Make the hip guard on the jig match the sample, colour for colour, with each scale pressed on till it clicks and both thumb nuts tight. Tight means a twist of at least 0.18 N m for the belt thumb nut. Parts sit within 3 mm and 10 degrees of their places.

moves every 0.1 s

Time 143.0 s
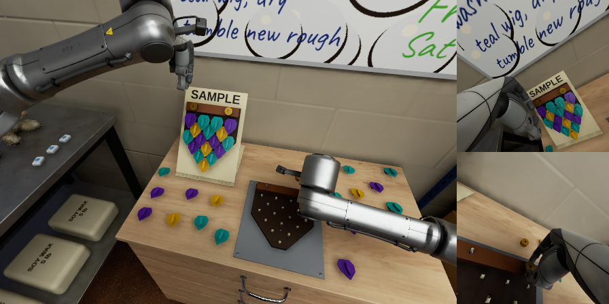C544 R559649358500600500549500587007t516535633i517569636m507547571r489545562e621604286 L471570381500600500493500400005t517465622i519434624m507453580r489456571e392553324

Rt503533485m500501497r500501498
Rt503533485
Rt503533485r500502499
Rt502527490i504471488r500501499
R500500499500499500500t501510497i501488497
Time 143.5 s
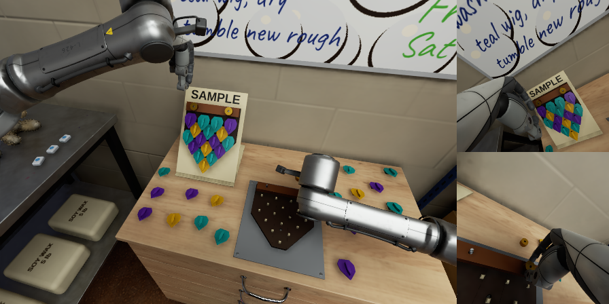C544 R559649358500600500549500587008t516535634i518569636m507548568r489546560e621605286 L471570381500600500493500400005t517465622i519434624m507453580r489456571e392553324

R500500499500497500500t500499500i499500500r500499501
Ri499501500
hold
Rt500499500i500500499
Rt500498500i501502500
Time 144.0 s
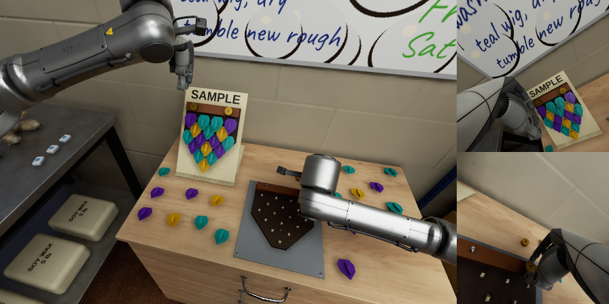C544 R559649358500600500547500588011t516532634i517572636m507548568r489545561e622604286 L471570381500600500493500400005t517465622i519434624m507453580r489456571e392553324

Rt499494500i500504500m500499503r500499502
Rm500500506r500499505
Ri499501499m500500506r500498507
Rt500499500m500500507r500499506
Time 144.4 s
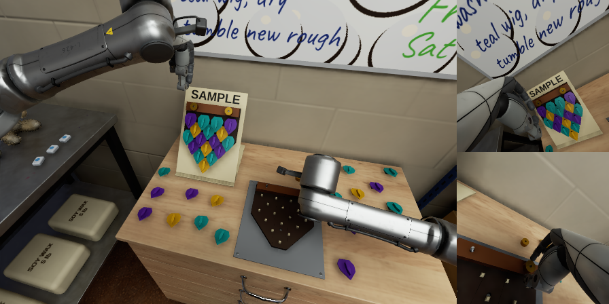C544 R560649358500600500547500588018t515527634i517575635m507548574r489544567e622604286 L471570381500600500493500400005t517465622i519434624m507453580r489456571e392553324

Ri499499500m500500506r500499505
Rm500499504r500500503
R499499499500499500500m500500502
R499499499500491500500m500500502
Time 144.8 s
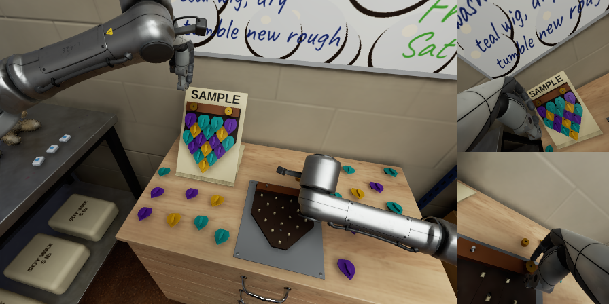C544 R559649358500600500545500589018t515527634i516575636m507547579r489543571e622604286 L471570381500600500493500400005t517465622i519434624m507453580r489456571e392553324

R500499499500481500500e516485494
R500499498500471500500
R500498499500462501500
R500499499500458501500e527469486
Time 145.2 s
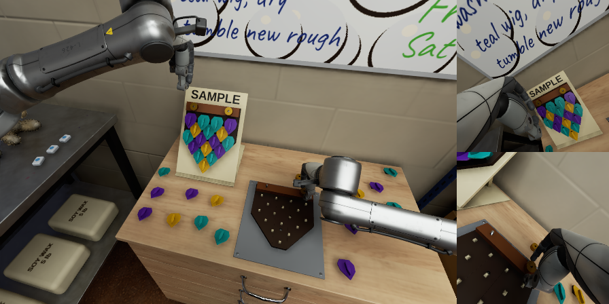C544 R559649358501600499499501600018t515527634i516575636m507547580r489543571e631596282 L471570381500600500493500400005t517465622i519434624m507453580r489456571e392553324

R501499499500460501500
R501499499500474502500
R500498499
hold
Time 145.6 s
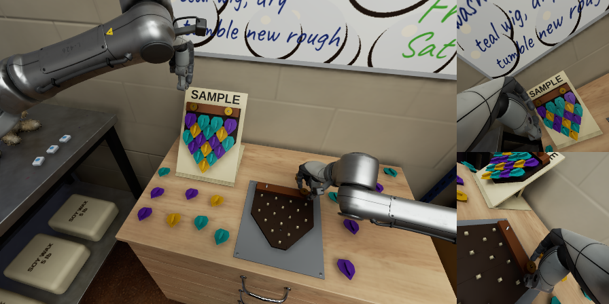C544 R559649358500600500468500595018t515527634i516575636m507547580r489543571e637587279 L471570381500600500493500400005t517465622i519434624m507453580r489456571e392553324

hold
R500500499500500500500i500497500
R499502499t500503501i500494500
Rt501507501i500494500
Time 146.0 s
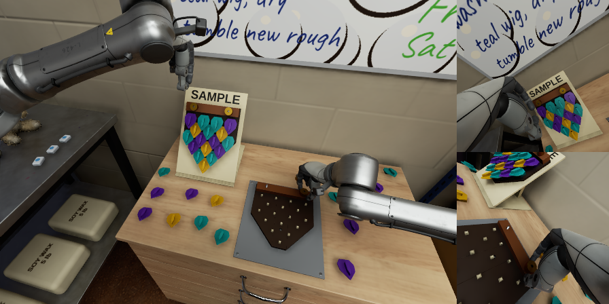C544 R559650358500600500468500595015t515528634i516572636m507547580r489543571e637587279 L471570381500600500493500400005t517465622i519434624m507453580r489456571e392553324

Rt502510500i500498499
R500499499500501500500t500503499i501493498m500500499
R500499499500503500500t501511496i503483495m500500497r500500498
R500499499501507500500t502521491i505472490r500500497
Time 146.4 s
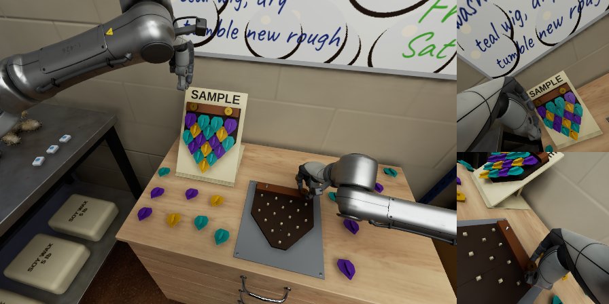C544 R559650358500600500472500596009t516533634i517570635m507547579r489543570e637588279 L471570381500600500493500400005t517465622i519434624m507453580r489456571e392553324

R500499499500511499500t503529487i506466485m500500496r500500497
R500499499500514499500t503531486i505466484m500500497r500500497
R500499498500515500500t503532487i504465484m500500497r500500497
R501499498500516500500t503532487m500500497r500500497e491510506
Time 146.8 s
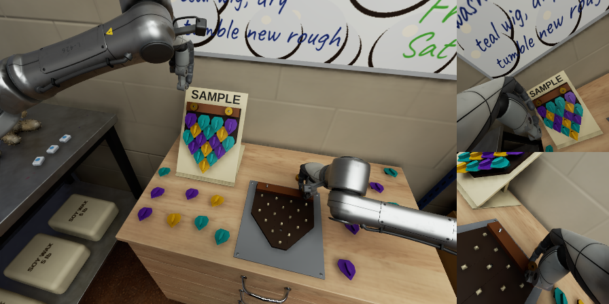C544 R559650358499600500492500600007t516534633i518568635m507547575r489543566e634593279 L471570381500600500493500400005t517465622i519434624m507453580r489456571e393553324

R502499499500516499500t503531487m500500497r500501497
R501499499500514499500t503532487m500500497r500501497
R501499498500511499500t504532486m500500497r500501497
R501499498500507499500t504532486m500500497r500501497
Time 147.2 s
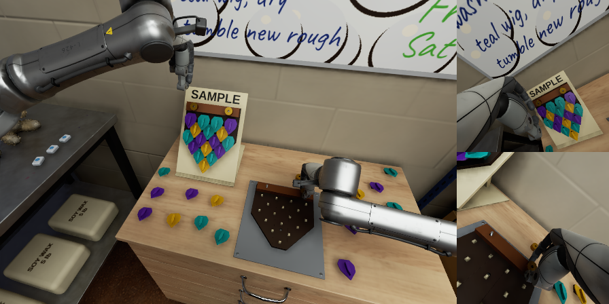C544 R559650358500600500509500600008t516534633i518568635m507547571r489545562e631597281 L471570381500600500493500400005t517465622i519434624m507453580r489456571e392553324

R501500498500504499500t504532486m500500497
Rt504531487m500501498r500501499
R503499498t504531487m500501498r500502499
R503499498499501500500t504530487
